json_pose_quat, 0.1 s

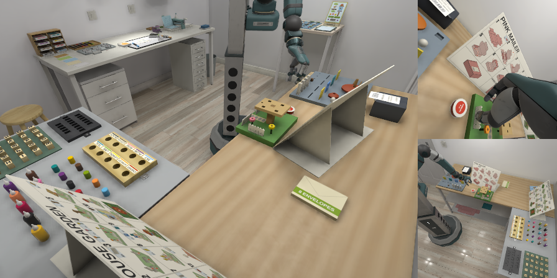R 197 -569 949, -21 -19 -96, 55 -84 4, 15, tips 15 26 124, 15 68 125, 6 43 74. Base. Camera -16 -1557 1357, -14 77 -62, 99 16 -2
{"arm": {"position": [0.197, -0.569, 0.949], "rotation": [0.061, 0.949, 0.280, -0.131], "gripper": 0.015, "thumb": [0.015, 0.026, 0.124], "index": [0.015, 0.068, 0.125], "middle": [0.006, 0.043, 0.074]}, "base": [0.000, 0.000, 0.000]}

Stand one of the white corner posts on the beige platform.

{"arm": {"position": [0.222, -0.525, 0.937], "rotation": [0.077, 0.920, 0.349, -0.160], "thumb": [0.015, 0.025, 0.124], "index": [0.015, 0.069, 0.125]}}
